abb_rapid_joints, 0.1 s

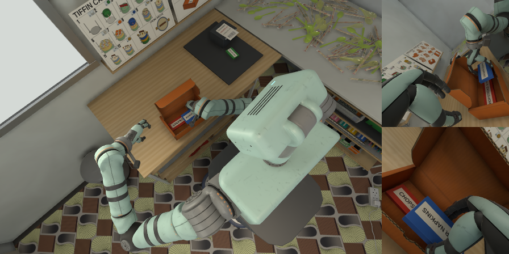R joints 37 9 -43 115 52 -141 111, 422 -15 862, -4 -1 -100, 100 -9 -4, 53, tips 13 6 104, 17 71 106, 3 72 105. L joints 24 56 2 120 119 -83 -3, 435 220 1011, 15 -31 -94, -40 85 -34, 36, tips 12 -15 104, 18 -63 105, 3 -64 105. Torso joints 242. Base. Camera 68 208 1764, 32 -17 -93, -66 -74 -9
T_ROB_R: MoveAbsJ [36.7,9.2,-43.1,114.5,51.7,-140.7,111.0], vmax, fine, tool0;
T_ROB_R: g_MoveTo 52.8;
T_ROB_R: Set_thumb [12.5,6.1,104.3];
T_ROB_R: Set_index [17.1,71.5,105.5];
T_ROB_R: Set_middle [3.2,71.6,105.4];
T_ROB_L: MoveAbsJ [24.0,56.3,1.7,119.5,118.7,-82.9,-3.5], vmax, fine, tool0;
T_ROB_L: g_MoveTo 36.0;
T_ROB_L: Set_thumb [12.4,-15.0,104.3];
T_ROB_L: Set_index [18.2,-63.3,105.0];
T_ROB_L: Set_middle [3.0,-63.7,105.2];
Set_torso [241.8];
Set_base [0.0,0.0,0.0];

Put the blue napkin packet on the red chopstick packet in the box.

T_ROB_R: MoveAbsJ [42.2,10.0,-46.8,106.9,46.7,-129.8,109.2], vmax, fine, tool0;
T_ROB_R: g_MoveTo 38.0;
T_ROB_R: Set_thumb [12.5,16.8,103.7];
T_ROB_R: Set_index [16.9,65.4,105.5];
T_ROB_R: Set_middle [3.5,67.0,104.8];
T_ROB_L: MoveAbsJ [23.8,56.2,1.9,119.7,118.7,-82.7,-3.4], vmax, fine, tool0;
T_ROB_L: g_MoveTo 36.3;
T_ROB_L: Set_thumb [12.5,-15.1,104.3];
T_ROB_L: Set_index [18.2,-63.4,104.9];
T_ROB_L: Set_middle [3.0,-63.0,105.1];
Set_base [0.1,0.1,0.0];
